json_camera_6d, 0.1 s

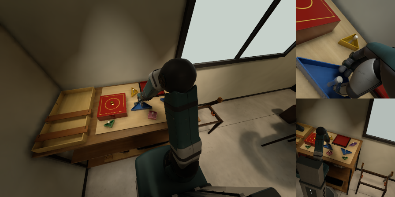R -60 38 842, 0 66 75, -38 -69 61, 23, tips 15 27 125, 24 66 125, 7 66 125. Base. Camera 731, 0 -66 -75
{"arm": {"position": [-0.060, 0.038, 0.842], "rotation": [-0.924, 0.287, -0.252, -0.382, -0.694, 0.610], "gripper": 0.023, "thumb": [0.015, 0.027, 0.125], "index": [0.024, 0.066, 0.125], "middle": [0.007, 0.066, 0.125]}, "base": [0.000, 0.000, 0.000]}

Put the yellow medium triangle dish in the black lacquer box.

{"arm": {"position": [-0.062, 0.020, 0.828], "rotation": [-0.906, 0.338, -0.254, -0.421, -0.672, 0.609], "gripper": 0.023, "thumb": [0.015, 0.027, 0.124], "index": [0.024, 0.065, 0.125], "middle": [0.006, 0.066, 0.125]}, "base": [0.000, 0.000, 0.000]}
